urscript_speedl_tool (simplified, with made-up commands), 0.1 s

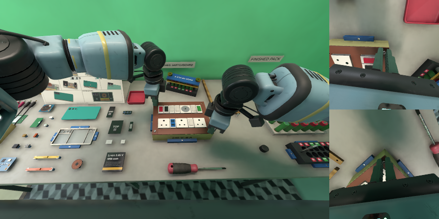R 176 384 225, 0 100 0, -46 0 -89, 8. L -40 384 364, 0 100 0, 17 0 99, 8. Base. Head 0 50. Camera 448, 0 77 64, 100 0 0

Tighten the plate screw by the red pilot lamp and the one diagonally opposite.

right: speedl(in_tool([0.000, 0.000, 0.000, 0.00, 0.00, 0.00]), a=5)
right: rq_move(254)
left: speedl(in_tool([0.000, 0.000, 0.000, 0.00, 0.00, 0.00]), a=5)
left: rq_move(254)
set_base([0.000, 0.000, 0.00])
set_head([0.00, 0.00])
